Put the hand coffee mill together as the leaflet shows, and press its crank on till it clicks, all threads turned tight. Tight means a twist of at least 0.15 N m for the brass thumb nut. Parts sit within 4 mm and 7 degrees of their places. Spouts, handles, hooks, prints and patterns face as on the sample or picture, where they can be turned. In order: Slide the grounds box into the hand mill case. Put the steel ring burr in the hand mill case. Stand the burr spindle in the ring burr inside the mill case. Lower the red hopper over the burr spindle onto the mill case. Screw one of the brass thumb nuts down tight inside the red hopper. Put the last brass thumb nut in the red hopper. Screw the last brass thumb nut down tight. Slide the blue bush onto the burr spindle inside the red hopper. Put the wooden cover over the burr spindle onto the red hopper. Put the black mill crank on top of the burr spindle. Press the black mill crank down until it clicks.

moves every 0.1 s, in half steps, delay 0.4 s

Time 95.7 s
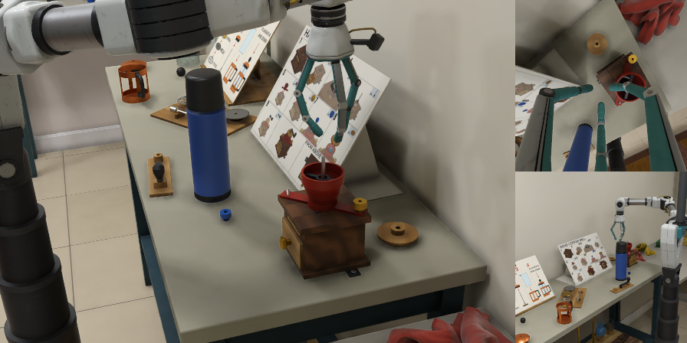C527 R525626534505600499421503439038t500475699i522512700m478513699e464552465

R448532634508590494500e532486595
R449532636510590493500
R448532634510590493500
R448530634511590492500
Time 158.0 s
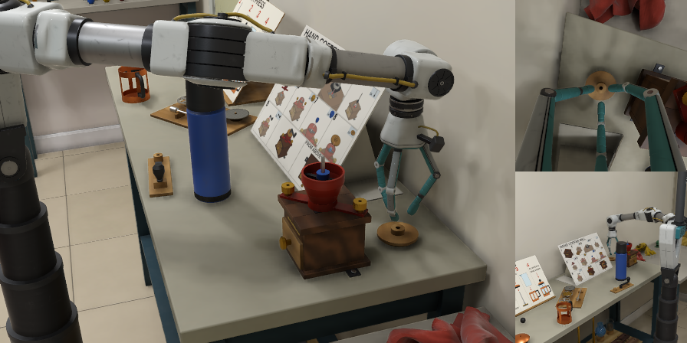C527 R557667525500600499400500497032t500478698i520511698m480512698e477573490

hold
hold
R493496500
hold
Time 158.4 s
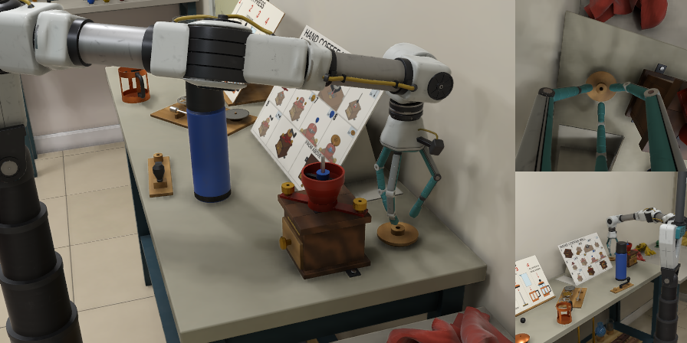C527 R558667525500600499400500497040t500473699i523513699m477513699e477573490

hold
R494496502
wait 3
R496508501
R498520501502500499500
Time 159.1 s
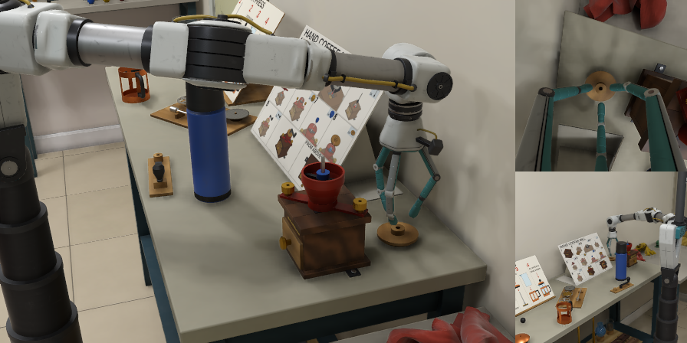C527 R557667525500600499400500497040t500473699i523513699m477513699e477573490

R497532502
R498536501
R497530502
R496522501
hold
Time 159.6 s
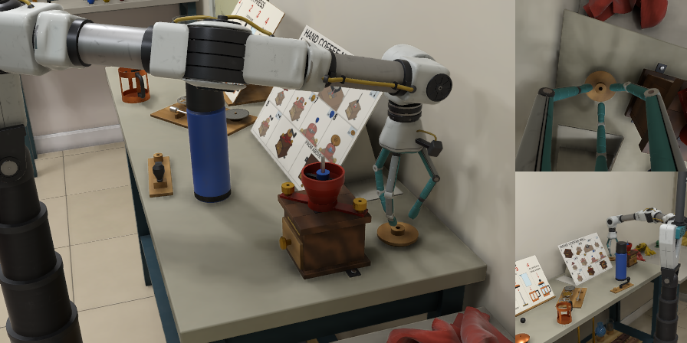C527 R557669525500600500400500497040t500473699i523513699m477513699e477574490

hold
hold
hold
R496498501t500505500i496497500m504497500
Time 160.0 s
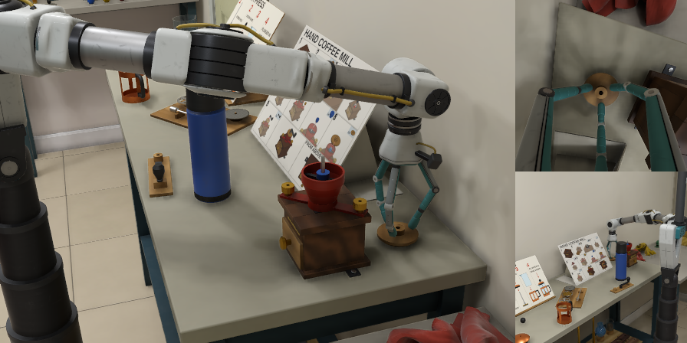C527 R557675525500600500400500497040t500473699i523513699m477513699e477577491

Rt500511500i491495500m509494500
Rt500503499i496498499m504498499
Rt500508498i489494497m511494497
Rt500503500i497498500m503499500
Rt500504499i495497499m505497499
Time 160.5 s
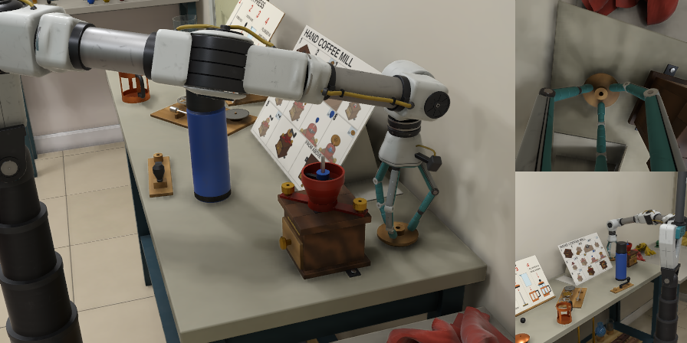C527 R557675525500600500400500497030t500479699i519510699m482511699e477577491

Rt500510497i487493495m513492495
Rt500515495i480489492m520488492
R497488502
R495470503i482489493m518489492
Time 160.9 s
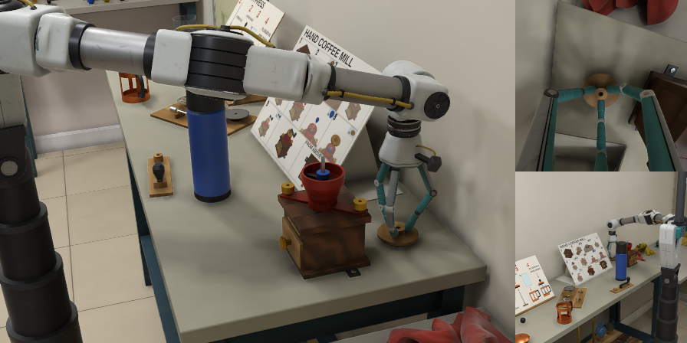C527 R557675525500600500400500497023t500482699i515509699m485509699e477577491

R496442501i483490493
R496410501
R496384501e500448490
R496370501e497440492
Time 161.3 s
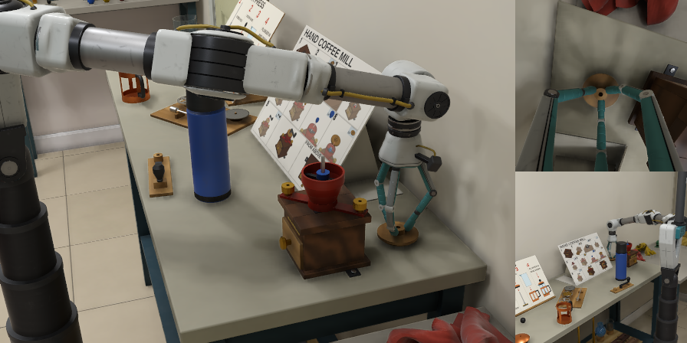C527 R557674525500600500400500497021t500483698i514508698m486509698e477577491

R494364502
R496364501
R493364500
R489364498498498501500
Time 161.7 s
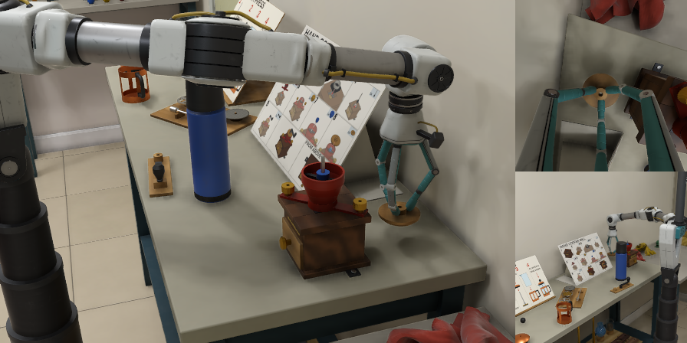C527 R557661525501600500400501497021t500483698i514508698m486509698e477571489

R474368494498494501500
R453374489500488500500
R427394480500482500500
R403418473500476500500
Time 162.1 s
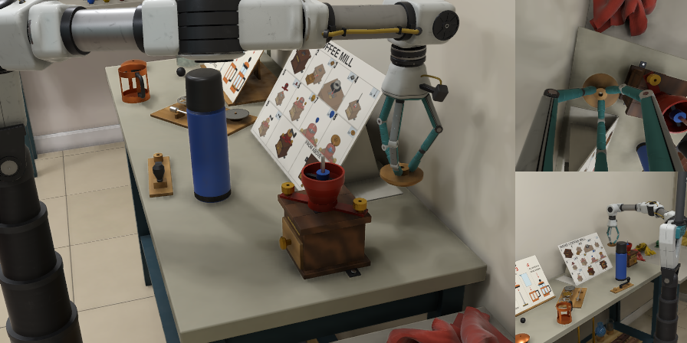C527 R557640525501600500400501497021t500483698i514508698m486509698e476561487

R384446467500470503500e444484400
R374470464500466503500
R372490463500466503500
R374506464500466503500
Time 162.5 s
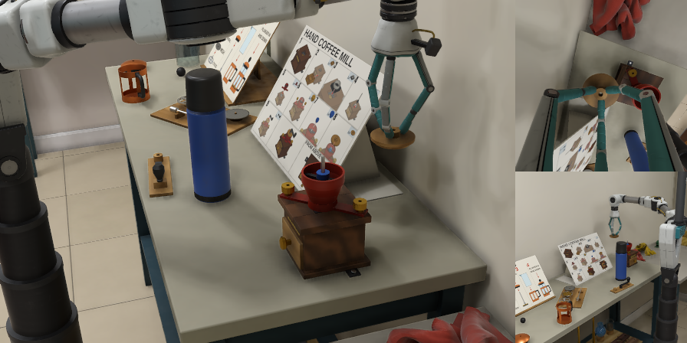C527 R550621523501600500400501490021t500483698i514508698m486509698e472552481

R397520472501474502500t500514495m517488493
R431534482501482502500
R464534494
R486524500
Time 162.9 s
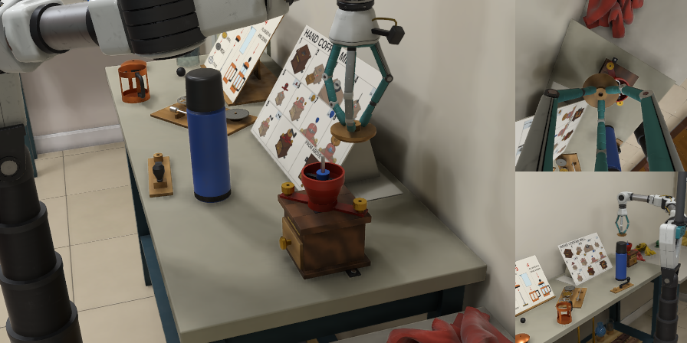C527 R531616517501600500404501473021t500483698i514508698m486509698e462551464

hold
hold
hold
hold
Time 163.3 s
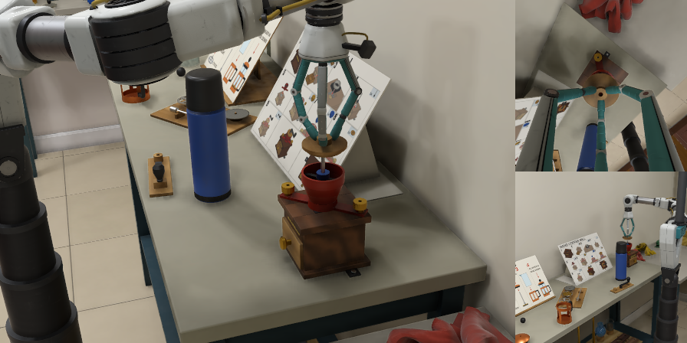C527 R520621514500600500407500463020t500483698i514508698m486508698e455556453

hold
hold
hold
R498498501
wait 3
R497496502
hold
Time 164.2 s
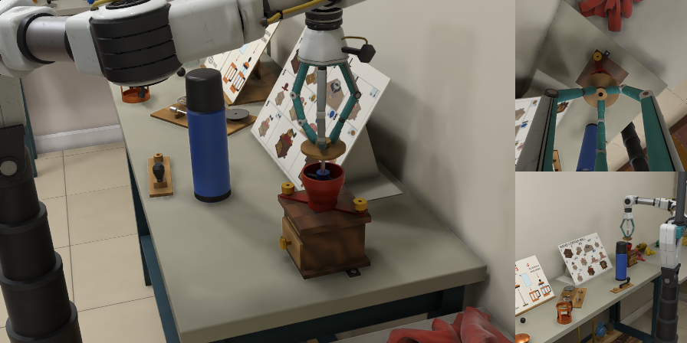C527 R520622514500600501407500463020t500483698i514508698m486508698e455556453

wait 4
R497502500498500501500
R496508498498500504500
R496518498
R496526498
R494534499
R494538499
